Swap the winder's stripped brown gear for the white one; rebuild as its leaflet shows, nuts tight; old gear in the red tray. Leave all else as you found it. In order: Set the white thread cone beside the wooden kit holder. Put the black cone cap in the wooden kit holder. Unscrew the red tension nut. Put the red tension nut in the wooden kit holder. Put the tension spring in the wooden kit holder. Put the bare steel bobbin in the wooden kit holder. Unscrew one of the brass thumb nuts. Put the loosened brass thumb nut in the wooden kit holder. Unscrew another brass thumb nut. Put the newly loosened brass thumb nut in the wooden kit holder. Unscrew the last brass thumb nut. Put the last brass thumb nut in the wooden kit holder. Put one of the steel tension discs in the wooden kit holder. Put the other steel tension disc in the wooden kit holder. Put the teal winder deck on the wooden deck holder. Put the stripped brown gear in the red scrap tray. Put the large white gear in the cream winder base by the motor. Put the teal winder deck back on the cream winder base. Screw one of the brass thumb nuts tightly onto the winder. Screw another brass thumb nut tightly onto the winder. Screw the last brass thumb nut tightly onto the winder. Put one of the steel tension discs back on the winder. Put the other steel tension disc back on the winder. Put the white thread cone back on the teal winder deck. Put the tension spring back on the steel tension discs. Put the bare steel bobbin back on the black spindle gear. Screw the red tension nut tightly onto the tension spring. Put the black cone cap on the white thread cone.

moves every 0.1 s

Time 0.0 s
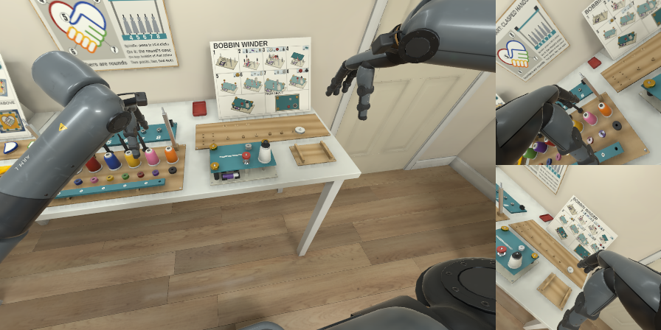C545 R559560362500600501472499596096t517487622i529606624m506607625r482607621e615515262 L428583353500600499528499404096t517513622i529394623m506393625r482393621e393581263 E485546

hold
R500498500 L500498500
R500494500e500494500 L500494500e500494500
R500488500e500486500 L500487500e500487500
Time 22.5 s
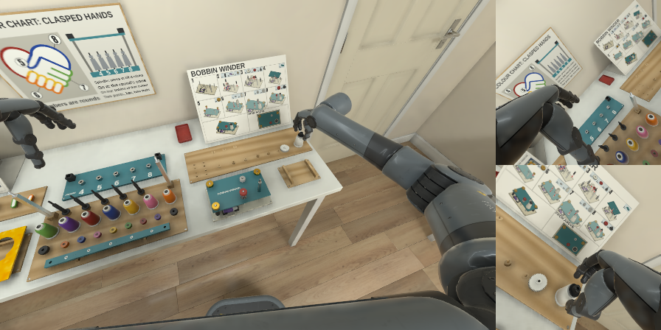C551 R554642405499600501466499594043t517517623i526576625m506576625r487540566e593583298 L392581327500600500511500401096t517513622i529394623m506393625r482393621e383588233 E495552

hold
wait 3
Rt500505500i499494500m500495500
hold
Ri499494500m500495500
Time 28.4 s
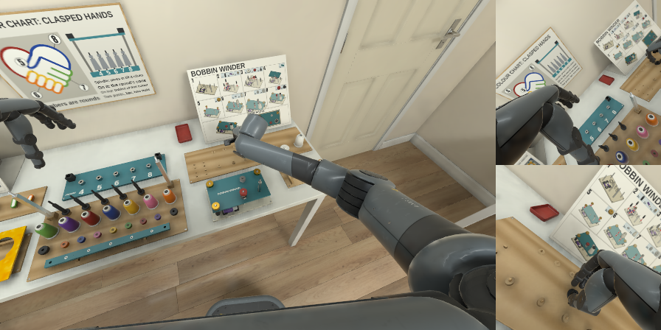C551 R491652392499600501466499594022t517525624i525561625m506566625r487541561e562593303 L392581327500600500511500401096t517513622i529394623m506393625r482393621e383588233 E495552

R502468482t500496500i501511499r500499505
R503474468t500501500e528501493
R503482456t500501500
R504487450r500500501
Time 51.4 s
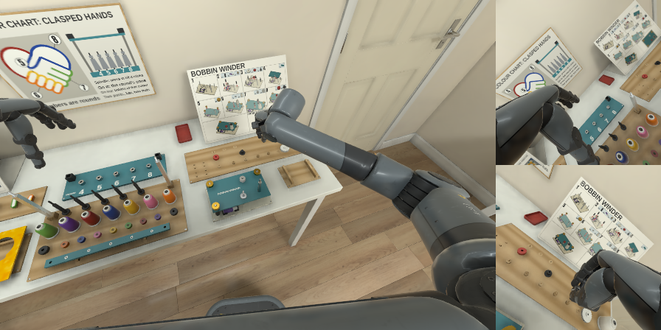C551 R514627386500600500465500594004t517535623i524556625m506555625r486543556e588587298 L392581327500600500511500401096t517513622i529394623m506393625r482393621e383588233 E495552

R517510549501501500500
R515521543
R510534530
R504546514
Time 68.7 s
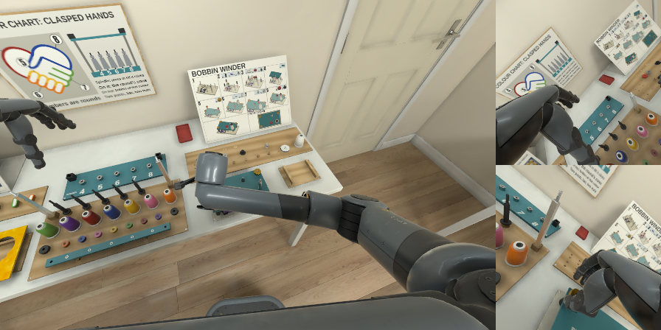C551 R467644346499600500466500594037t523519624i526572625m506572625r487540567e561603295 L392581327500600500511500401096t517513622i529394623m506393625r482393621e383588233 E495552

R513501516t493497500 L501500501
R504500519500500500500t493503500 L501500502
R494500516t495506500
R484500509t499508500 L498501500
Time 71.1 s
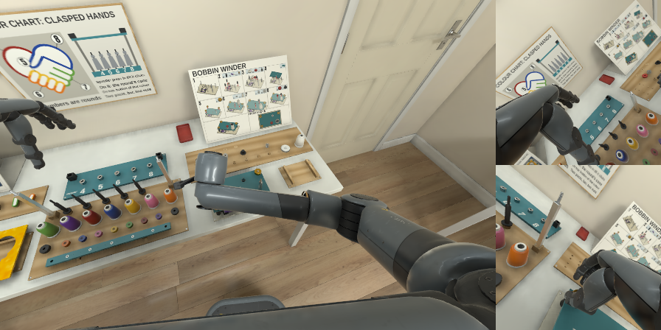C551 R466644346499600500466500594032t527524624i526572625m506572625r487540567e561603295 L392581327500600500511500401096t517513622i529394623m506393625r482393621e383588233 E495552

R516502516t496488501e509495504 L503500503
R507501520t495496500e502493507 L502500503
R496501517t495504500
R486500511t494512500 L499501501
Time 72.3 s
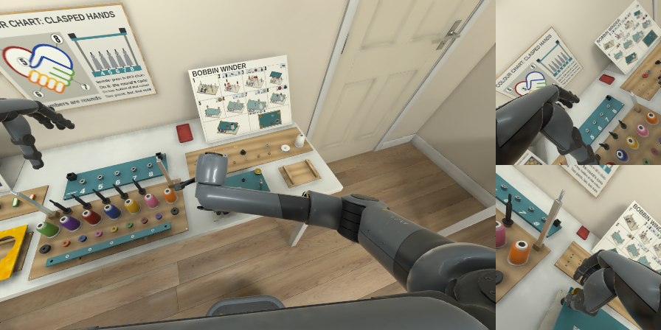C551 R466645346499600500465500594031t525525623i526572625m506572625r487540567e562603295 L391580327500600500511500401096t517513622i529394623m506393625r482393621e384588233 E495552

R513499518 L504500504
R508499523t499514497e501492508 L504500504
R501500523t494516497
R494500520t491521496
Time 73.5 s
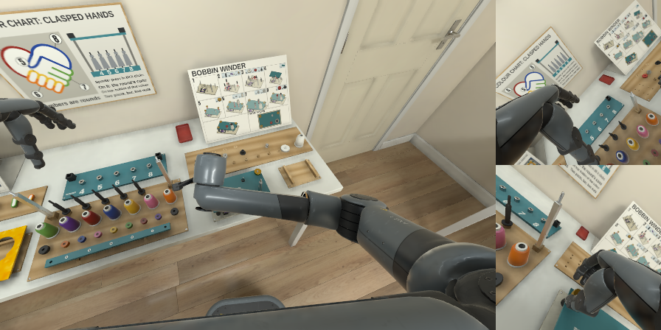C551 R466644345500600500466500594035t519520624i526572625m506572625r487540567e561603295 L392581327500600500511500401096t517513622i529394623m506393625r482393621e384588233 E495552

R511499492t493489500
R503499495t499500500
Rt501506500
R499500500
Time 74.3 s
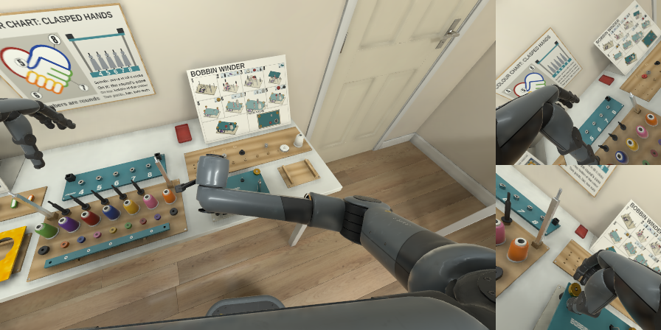C551 R467644344499600500466500594035t516521624i526572625m506572625r487540567e563603294 L391580327500600500511500401096t517513622i529394623m506393625r482393621e383588233 E495552

R502502514e501494506
R508501514
R506500516t500505499
R498500517t501508499
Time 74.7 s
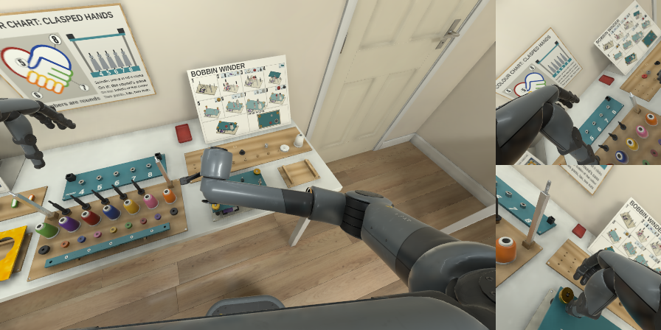C551 R468644351500600500466500594040t515516624i526572625m506572625r487540567e563601296 L391580327500600500511500401096t517513622i529394623m506393625r482393621e383588233 E495552

R489500513t502509499
R482499505t503509499
R481499495t505507499
R483499486
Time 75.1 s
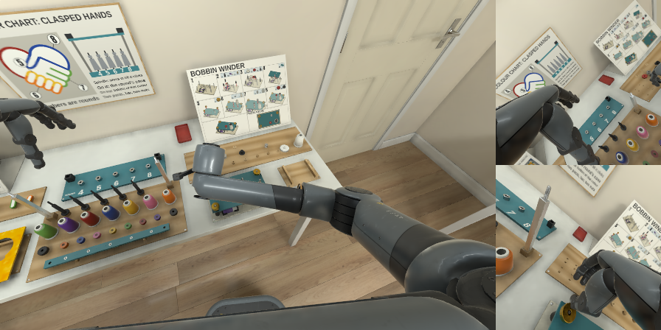C551 R463644352500600500466500594026t515529622i526572625m506572625r487540567e558600297 L392581327500600499511499401096t517513622i529394623m506393625r482393621e383588232 E495552

R492500482t505498501
R503501482t503494502
R513501488500500500500t501492502
R518501495t499491502
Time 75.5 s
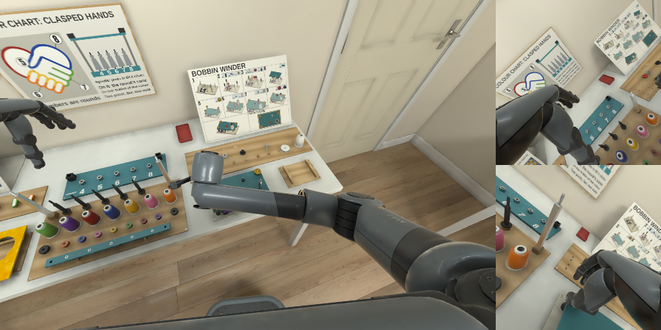C551 R464644346499600500466500594029t523526623i526572625m506572625r487540567e559602296 L392581327500600500511500401096t517513622i529394623m506393625r482393621e383588233 E495552

R518501504t496491501
R517501513t493494500 L502500501
R509501517t492500499 L502500502
R499500518t494505499e496493508
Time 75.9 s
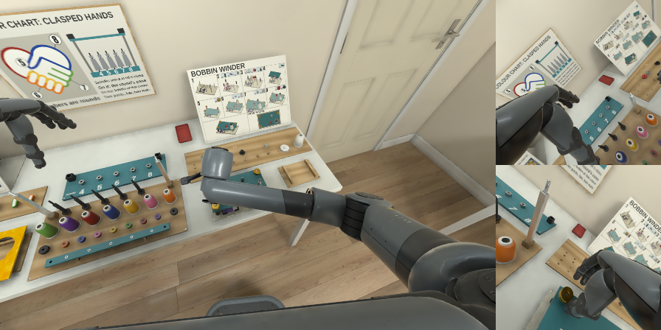C551 R468645351499600500466500594041t515515624i526572625m506572625r487540567e563602295 L392580328500600500511500401096t517513622i529394623m506393625r482393621e383588233 E495552

R488499512t497507499 L499500501
R482500504t500507500 L498500499
R481499495t503507500
R483499486t508506500 L498500498
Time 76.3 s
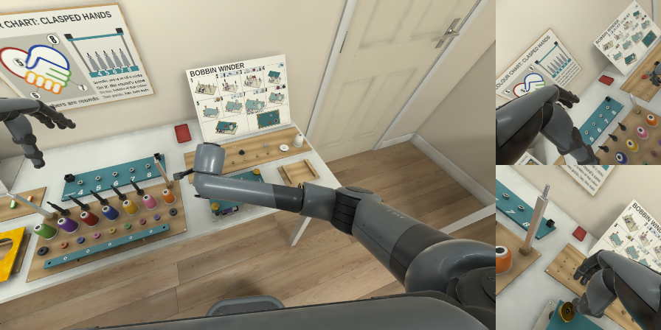C551 R463644352500600500466500594028t509528622i526572625m506572625r487540567e558600297 L392580327500600499511499401096t517513622i529394623m506393625r482393621e383588233 E495552

R490500481t510500501
R499502479t509493502
R511503485t505488503
R519501495t501489502 L503499500
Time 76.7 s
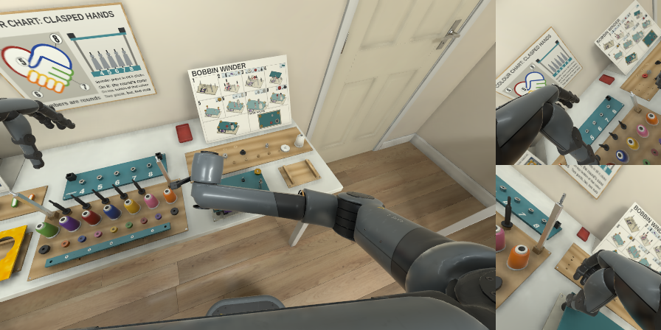C551 R464644346499600500466500594033t522523624i526572625m506572625r487540567e560602296 L391580327500600500511500401096t517513622i529394623m506393625r482393621e383588233 E495552

R519500505t498493501
R515501512t497497500
R506501516t497502500e503494505 L500501502
R497501516t498505499e495493507 L499501501
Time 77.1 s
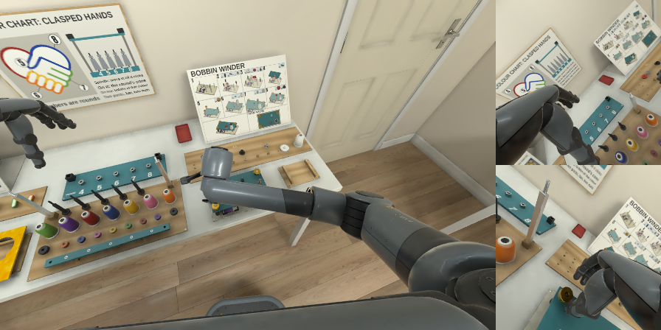C551 R469644351500600500466500594041t516515624i526572625m506572625r487540567e563602296 L392580328500600500511500401096t517513622i529394623m506393625r482393621e383588233 E495552

R488500511t499507499e487495506 L498500500
R482499504t501507499e483498504
R481499495t504506500e485500502
R483500486t507503500
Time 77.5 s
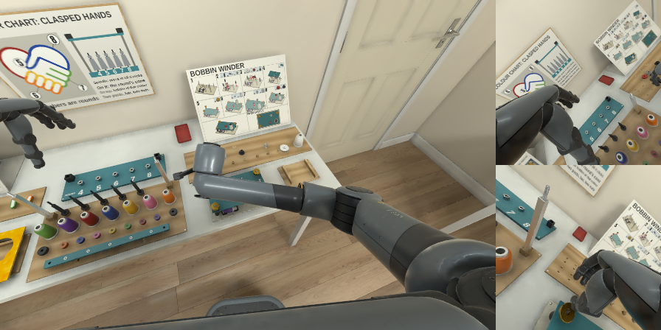C551 R463644352500600500466500594026t514529622i526572625m506572625r487540567e558600297 L391580327500600499511499401096t517513622i529394623m506393625r482393621e383588232 E495552

R490501481t507497501 L498500498
R501501480t504491502
R513501487t501491502 L502499499
R518500494t499493501
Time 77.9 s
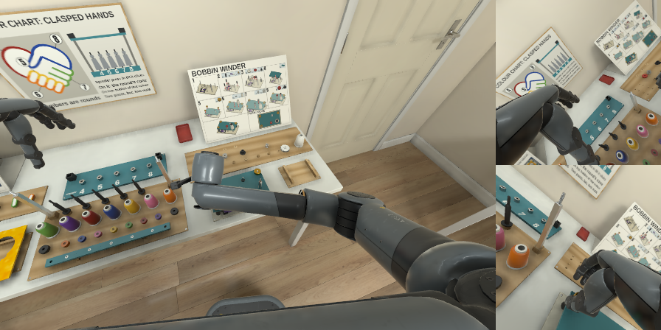C551 R464644346499600500466499594035t521521624i526572625m506572625r487540567e560602296 L391580327500600500511500401096t517513622i529394623m506393625r482393621e383588233 E495552

R514499494t498496500
R507498491t497499500 L501500502
R502498492t498501500 L500500500
Rt498503500
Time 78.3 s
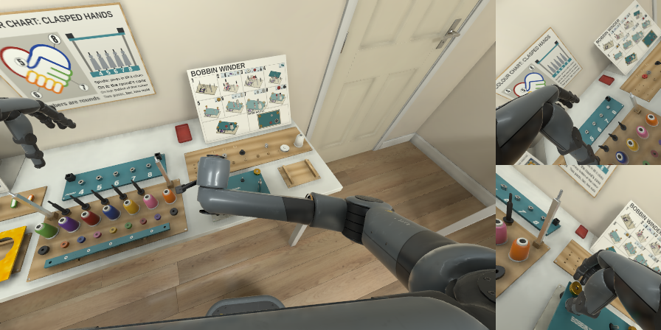C551 R468643343499600500466500594036t518519624i526572625m506572625r487540567e564603294 L392580327500600500511500401096t517513622i529394623m506393625r482393621e383588233 E495552

L500500499
L500500500
hold
hold
hold
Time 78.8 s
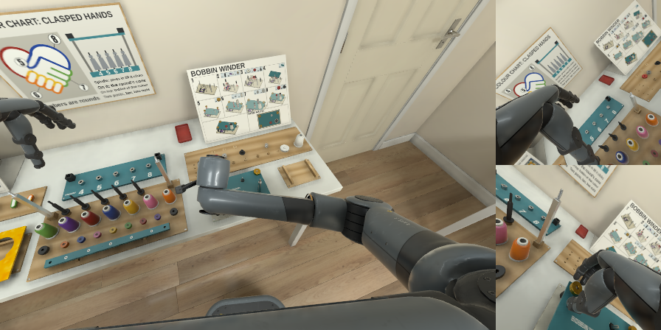C551 R467643343499600500466500594034t517521624i526572625m506572625r487540567e564603294 L392580327500600500511500401096t517513622i529394623m506393625r482393621e383588233 E495552

Rt500506500i500495500m500495500
hold
Rt500506500i499495500m500495500
Rt500505500i499495500m500495500
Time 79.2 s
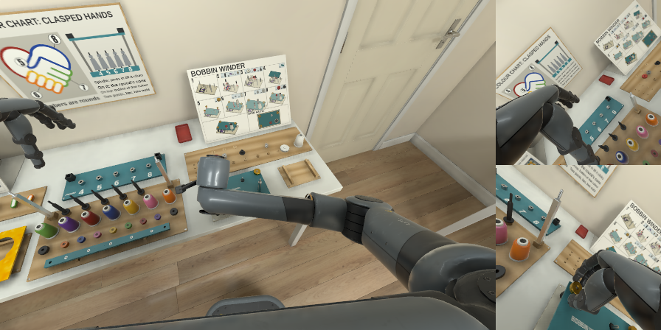C551 R467643343499600500466500594023t517528624i525567625m506567625r487540567e564603294 L392580327500600500511500401096t517513622i529394623m506393625r482393621e383588233 E495552

Rt500505498i500497499m500497499
Rt502518494i499491497m500492496r500500498
Rt502522492i499489496m500491495r500500497
Rt503525491i499487496m500489496
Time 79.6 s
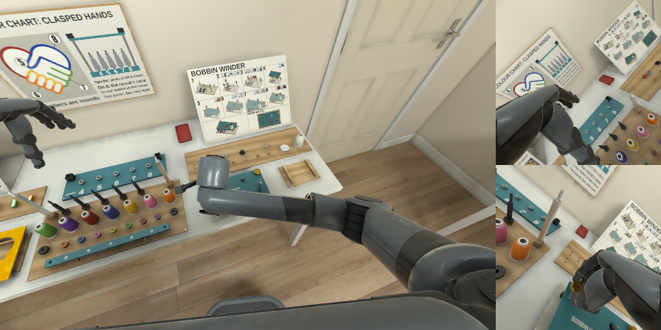C551 R467643343499600500466500594016t517532623i525565624m506564623r487540565e564603294 L392580327500600500511500401096t517513622i529394623m506393625r482393621e383588233 E495552

R500499500t503529488i499484495m500487495r500500497
R500497500r500500497
R500496500t504527489r500500497
R500498500t504521492i499487496m500489496r500500497
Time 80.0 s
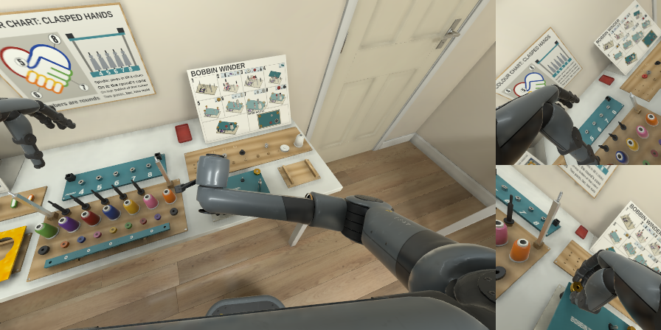C551 R467643343499600500466500594015t516532623i525565624m506564624r487540561e564603294 L392580327500600500511500401096t517513622i529394623m506393625r482393621e383588233 E495552

Rt504517494i499489497m500491497r500500497
Rt503516495i499491497m500492497
Rt502514496i499491498m500493498r500501498
R500494500t502512497i499492498m500494498
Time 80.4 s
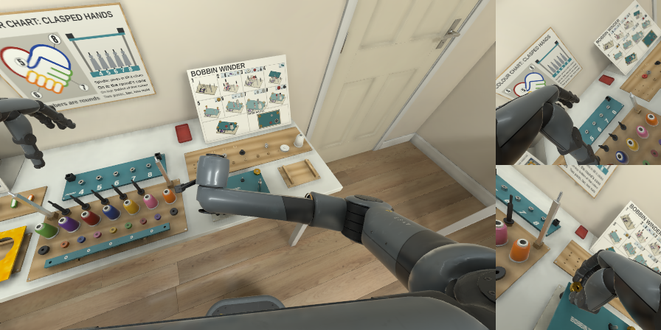C551 R467642343500600500466500594016t517531623i525565625m506564624r487541558e564603294 L392580327500600500511500401096t517513622i529394623m506393625r482393621e383588233 E495552

R500484500m500495498r500501499
R504481509t502512497i499493498r500501499
R510487524t501511497i500494498m500496498r500501499e505489510
R515498537t501510497r500501499e506488511
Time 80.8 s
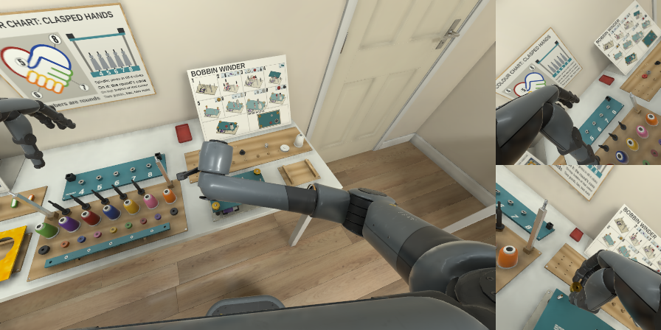C551 R470636350499600500466500594017t517531623i525565624m506563624r487542557e564600297 L392580327500600500511500401096t517513622i529394623m506393625r482393621e383588233 E495552

R517512545r500501499e505490508
R517521546t501511496
R517526544t502515495i499492498m500494498
R514529534t502519494i499490497m500492497
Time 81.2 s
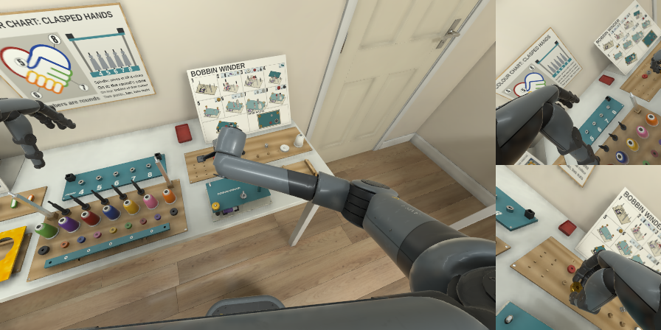C551 R477646369500600500466500594016t517531623i525565624m506564624r486543556e564597300 L392580327500600500511500401096t517513622i529394623m506393625r482393621e383588233 E495552

R508530518t503524492i499487496m500489496
R503527507t503524491
R501521501i499486495
R500512499t503521492i499487496
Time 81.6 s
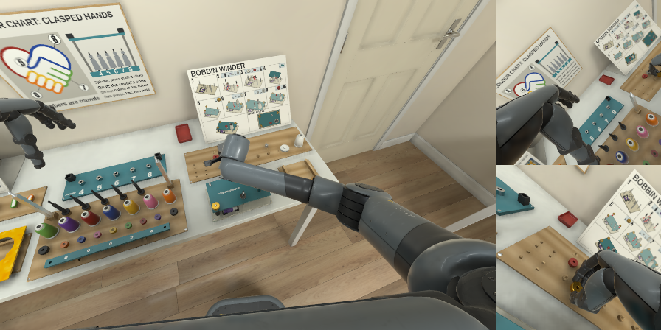C551 R478656372500600500466500594015t517532623i525565624m506564624r486543556e562599299 L392581327500600500511500401096t517513622i529394623m506393625r482393621e383588233 E495552

Rt502514495i499490497m500493497
Rt502512497i499492498
R500500500m500494498
hold
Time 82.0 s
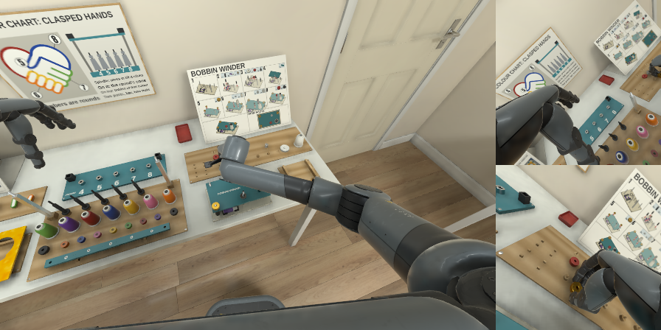C551 R478657372499600500466500594016t517531623i525564624m506563624r486543556e562599298 L392581327500600500511500401096t517513622i529394623m506393625r482393621e383588233 E495552

Rm500495498
Rt502512496i499493498
Rt501506498i500497499m500498499
Rt499500500i500499500m500499500
Rt500499500i500501500m500501500
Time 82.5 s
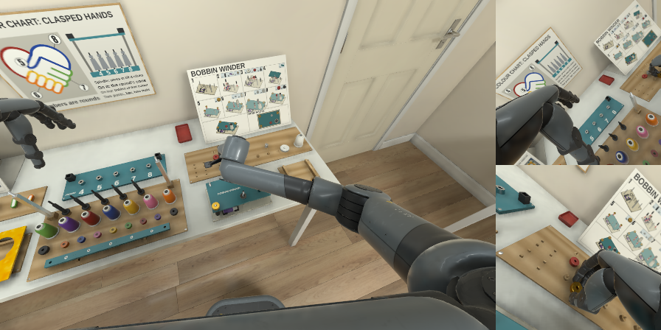C551 R478657372499600500466500594017t517530623i525565624m506564624r486543556e562599298 L392581327500600500511500401096t517513622i529394623m506393625r482393621e383588233 E495552

Rt500499500i500502500m500502500
Rt500498500i500502500m500503500
Rt500498500i500503500m500503500
Rt500493500i501506500m500506500r500499504
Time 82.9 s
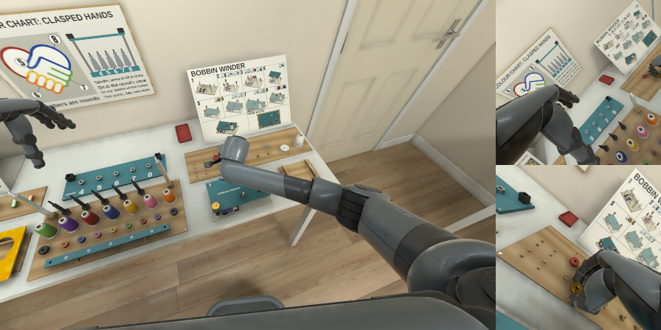C551 R478657372499600500466500594023t517528624i525567625m506567624r486543556e562599298 L392580327500600500511500401096t517513622i529394623m506393625r482393621e383588233 E495552

Ri500504500r500499505
Ri500503500r500499505
Rr500499505
Rr500499505
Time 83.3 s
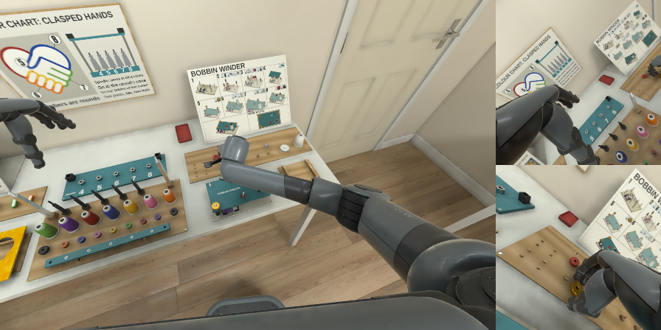C551 R478657372499600500466500594033t517522624i526572625m506571624r487541562e562599298 L392580327500600500511500401096t517513622i529394623m506393625r482393621e383588233 E495552

Rr500499504
R500494500
R500484500r500500501
R500473497e508492506
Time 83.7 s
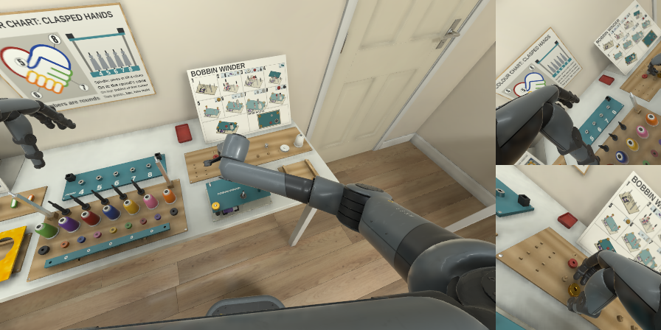C551 R478654372499600500466500594034t517522624i526572625m506572624r487540566e562599299 L392581327500600500511500401096t517513622i529394623m506393625r482393621e383588233 E495552

R500465491
R499467479
R497477463
R496485451
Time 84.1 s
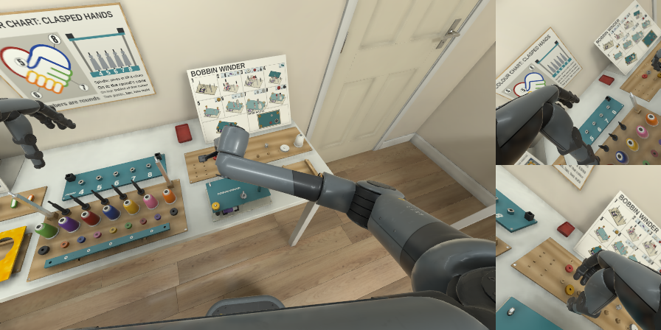C551 R477641363499600501466499594034t517522624i526572625m506572624r487541566e568598298 L392581327500600499511499401096t517513622i529394623m506393625r482393621e383588233 E495552

R496489447e512510488
R495491447e509509489
R495492447e505510488
R496494447e503511487
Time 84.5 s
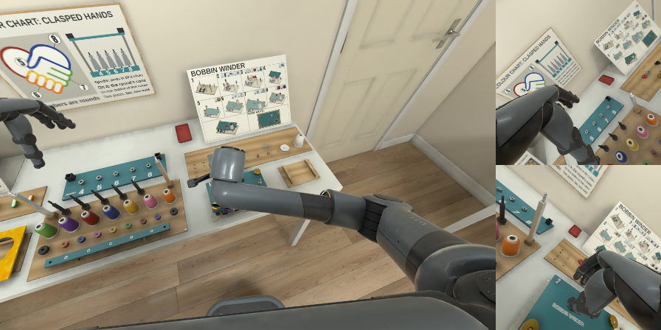C551 R476636340499600501466499594034t517522624i526572625m506572624r487541566e572602293 L392580327500600500511500401096t517513622i529394623m506393625r482393621e383588233 E495552

R496497448e501511487
R496506458
R497519475
R499524489
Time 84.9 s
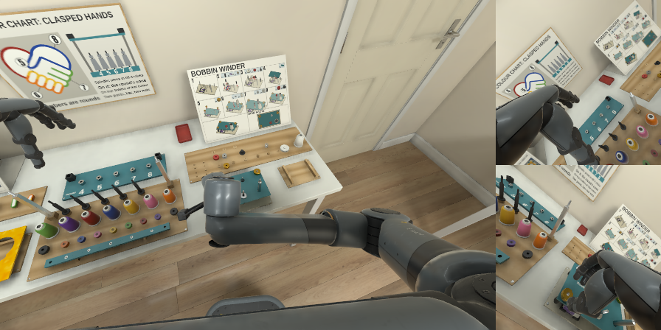C551 R475639323499600501466499594034t517522624i526572625m506572624r487541566e573607288 L392580327500600500511500401096t517513622i529394623m506393625r482393621e383588233 E495552

R500519496
R500511499
hold
R500501499
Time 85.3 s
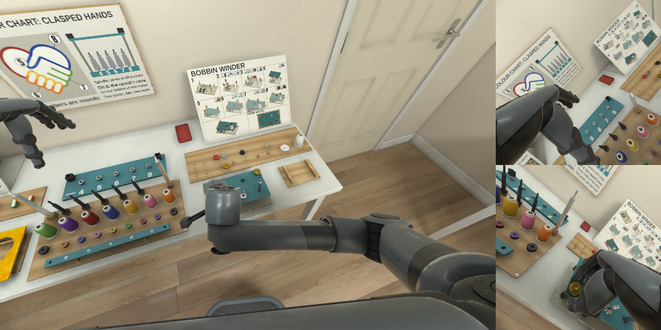C551 R475644322500600500466500594034t517522624i526572625m506572624r487541566e573608286 L392580327500600500511500401096t517513622i529394623m506393625r482393621e383588233 E495552

hold
R500500500
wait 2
Rt500505500i500495500m500496500
hold
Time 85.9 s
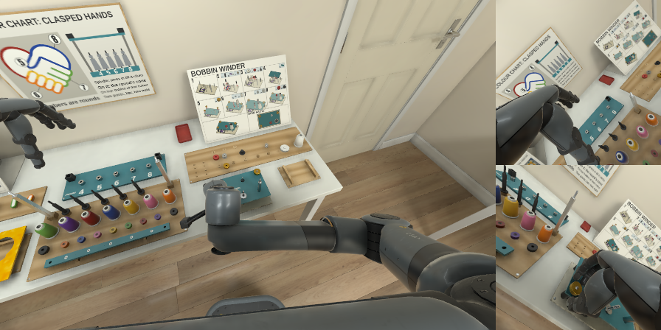C551 R475644322500600500466500594032t517522624i526571625m506571624r487541566e573608286 L392580327500600500511500401096t517513622i529394623m506393625r482393621e383588233 E495552

Rt500505500i500495500m500496500
Rt500504500i500495500m500496500
Rt500504500i500495500m500496500
Rt500504500i500500499m500496500
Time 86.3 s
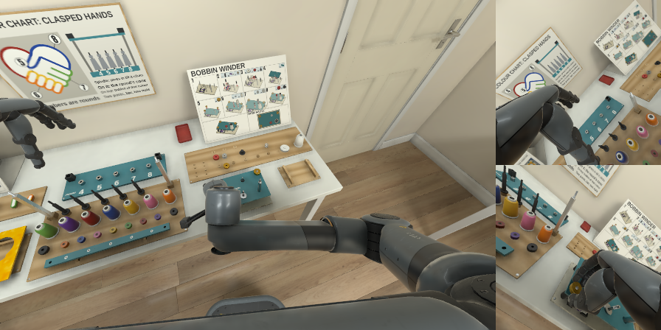C551 R475644322499600500466500594021t517528624i525566625m506566624r487541566e573608286 L392580327500600500511500401096t517513622i529394623m506393625r482393621e383588233 E495552

Rt500504500i500501500m500501500
Rt501508498i499493499m500496499
Rt503526490i499483495m500487494r500500498
Rt505534483i498478492m500481491r500500497
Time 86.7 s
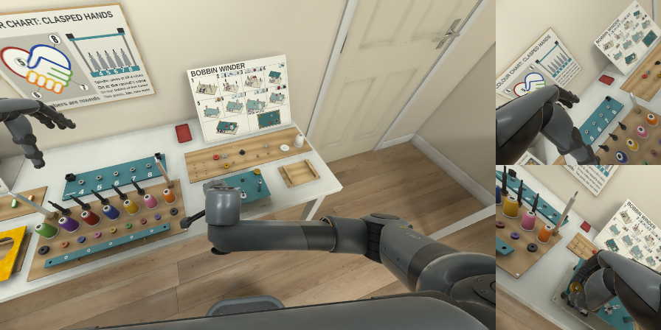C551 R475644322499600500466500594017t517532623i525565625m506564624r487541566e573608286 L392580327500600500511500401096t517513622i529394623m506393625r482393621e383588233 E495552

R500500500500490500500t504533484m500483492
R501500500500471500500t504534484i498478492m500482492r500500497e525481512
R502500501500458500500t505536482i498478491m500481491r500500497
R502500501500455500500t506538480i498477491m500479490
